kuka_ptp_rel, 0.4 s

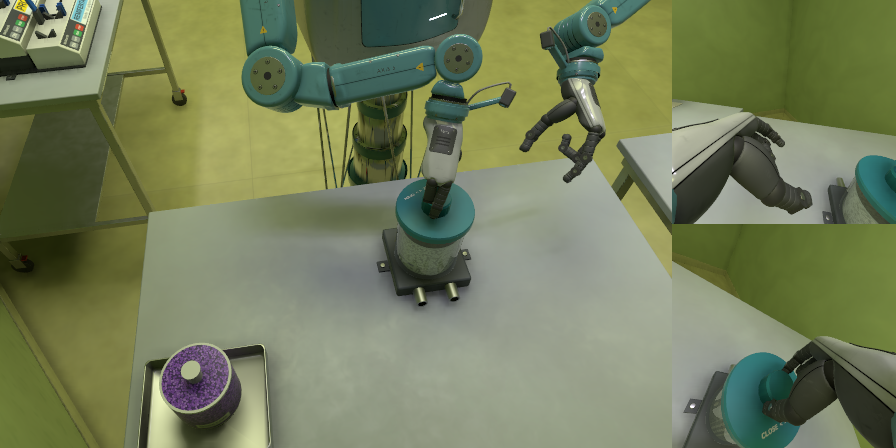R joints 48 14 -66 100 10 -111 93, 462 -84 187, 0 0 -100, 82 -57 0, 25, tips 16 19 124, 17 73 125, 6 45 63. L joints 49 53 -78 121 5 -48 125, 461 116 215, 23 -67 -71, -95 -32 0, 50, tips 15 -2 124, 15 -91 125, 7 -44 74. Torso joints 431. Base. Camera 915 -379 810, -58 16 -80, 29 96 -3

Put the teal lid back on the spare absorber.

R: PTP_REL {A1 0.15, A2 1.30, A3 -0.57, A4 1.40, A5 0.68, A6 2.34, A7 -2.61}
R: GRIP(26.8)
R: SET_thumb({thumb_x -4.1, thumb_y -37.5, thumb_z 12.3})
R: SET_index({index_x -3.6, index_y 37.5, index_z 14.0})
